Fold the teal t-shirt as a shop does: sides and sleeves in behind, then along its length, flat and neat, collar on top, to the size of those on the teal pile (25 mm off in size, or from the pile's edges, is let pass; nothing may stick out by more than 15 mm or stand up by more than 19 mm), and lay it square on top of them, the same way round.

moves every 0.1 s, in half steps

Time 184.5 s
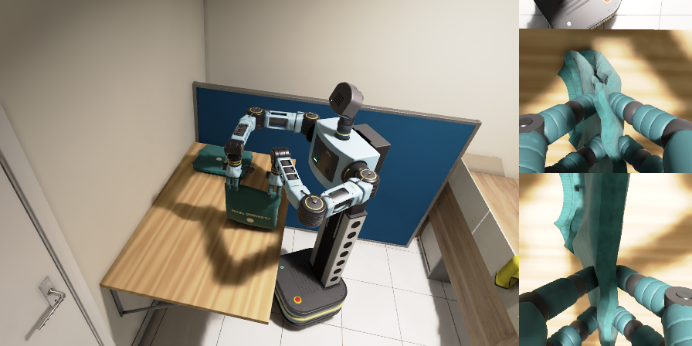C538 R489740530500600500482500402003t519491631i519511632m481510631r481491631e510690604 L536740521500600500482500402002t519508631i519489631m481497630r481516629e563693450

R502442500e500442496 L502442500e500442500
R502442500e500442496 L502442500e500444500
R502442500e500444496 L504442500e500444500
R502442500e500446496 L504444500e500446500
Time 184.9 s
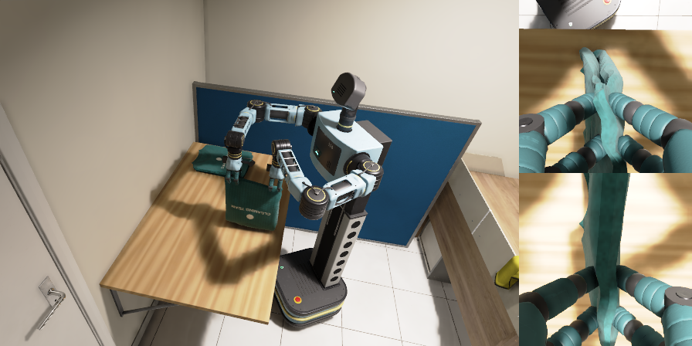C538 R488730530500600500482500402003t519491631i519511632m481510631r481491631e510680604 L536730521500600500482500402002t519508631i519489631m481497630r481516629e563683450

R502444500e500448496 L504446500e500446500
R504444500e500448496 L502444498e502446500
R504444500e500446498 L502444498e502444500
R504442500e500444498 L502442500e500442500
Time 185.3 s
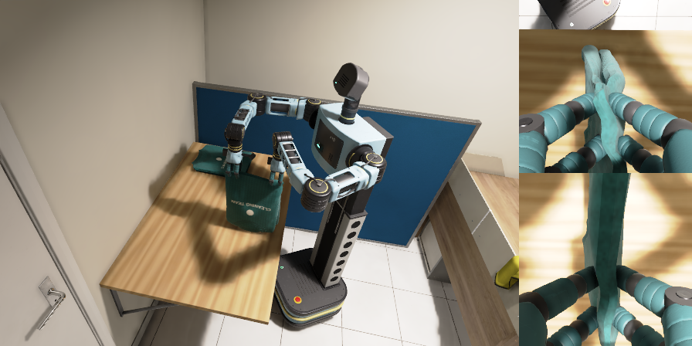C538 R489721530500600500482500402003t519491631i519511632m481510631r481491631e510670604 L536721521500600500482500402002t519508631i519489631m481497630r481516629e563674450

R502442500e500442496 L504442500e500444500
R502444500e500446496 L504444500e500446500
R502446500e500448496 L504446500e500450500
R502450500e500452496 L502452500e500452500
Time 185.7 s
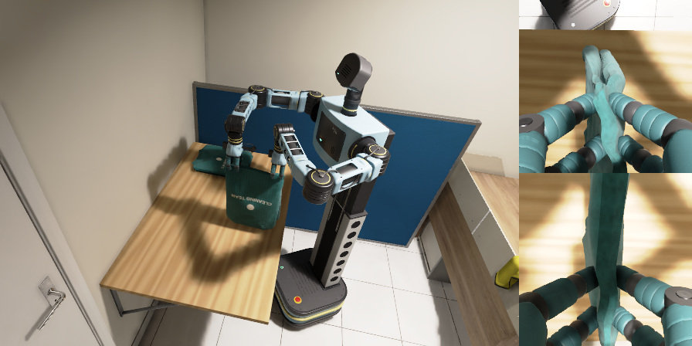C538 R488711530500600500482500402003t519491631i519511632m481510631r481491631e510661604 L536711521500600500482500402002t519508631i519489631m481497630r481516629e563664450

R502458500e500456498 L502458500e500456500
R504468500e500462498 L502468500e502462498
R504478500 L504478500
hold
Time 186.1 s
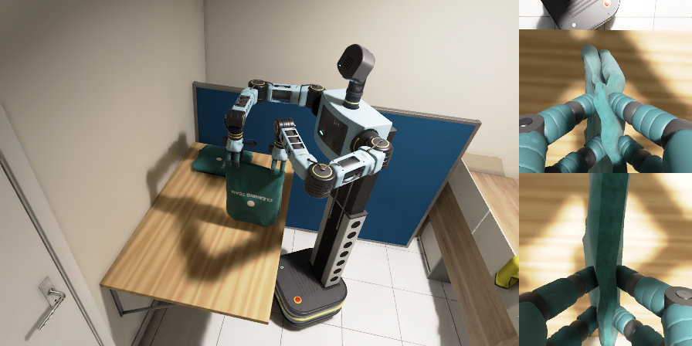C538 R489707530500600500482500402003t519491631i519511632m481510631r481491631e510654604 L536706521501600500482500402002t519508631i519489631m481497630r481516629e563658450

hold
hold
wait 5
R498498502498502502500 L498498498498502502500
R496498504496506502500 L494500498496504504500
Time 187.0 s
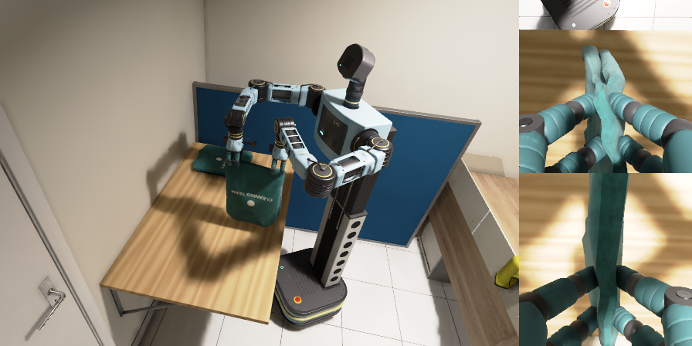C538 R488706530500600500482500402003t519491631i519511632m481510631r481491631e510654604 L536706521500600500482500402002t519508631i519489631m481497630r481516629e563657450

R492498505494508503500 L490500495494508505500
R489498509492510503500 L487498493492510505500
R489498511492512503500 L485498491490512505500
R487498513490514503500 L481498490490514505500
